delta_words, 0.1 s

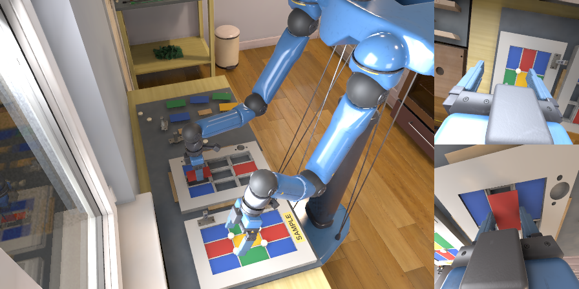R -95 1087 883, 5 100 -3, -27 5 96, 54. L 43 934 501, -32 92 -23, -29 14 95, 94. Base. Camera 1152, -1 72 69, 100 1 0

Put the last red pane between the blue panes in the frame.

R left 4 down 9 near 9 tipaway 0 close 10 L away 1 B500500500
